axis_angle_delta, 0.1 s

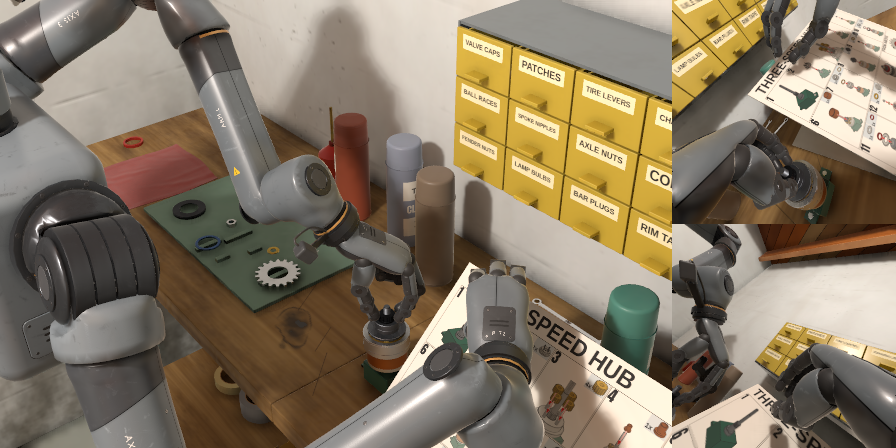R 473 -358 1131, 62 55 -56, 40 39 83, 12, tips 17 32 124, 25 61 124, 6 61 124, -14 61 121. L 449 -197 1032, 0 -1 -100, -82 58 -1, 19, tips 17 -30 124, 25 -64 124, 6 -66 124, -13 -41 60. Base. Camera -139 -918 1780, 48 68 -54, 80 -60 -5

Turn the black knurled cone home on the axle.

right position: 0.0 -0.1 0.0; rotation: 0.94 0.08 -0.34 0.1; thumb: 0.0 0.0 0.0; index: 0.0 0.0 0.0; middle: 0.0 -0.1 0.0; ring: 0.0 0.0 0.0
left position: 0.1 -0.3 0.0; rotation: 0.02 -0.01 1.00 27.0; gripper: 2.1; thumb: 0.0 0.2 0.0; index: 0.0 -0.1 0.0; middle: 0.0 0.0 0.0; ring: 0.0 0.1 0.5
base: 0.0 0.0 0.0
